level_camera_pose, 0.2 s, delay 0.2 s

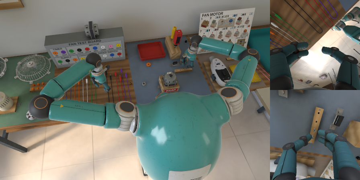R 362 999 822, -2 100 3, -45 -4 89, 16, tips 0 -17 145, 12 16 147, -12 16 147. L -197 866 547, 1 100 -1, 76 -1 -65, 32, tips 0 25 130, 12 -24 131, -12 -24 131. Base. Camera 1068, -1 85 52, 100 1 0
R590750456498600503455496589016t500500500i500500500m500500500 L451716387501600499576499435032t500500500i500500500m500500500 B500500500

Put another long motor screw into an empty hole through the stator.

R590756456495600508455491589014i500500499m500499500
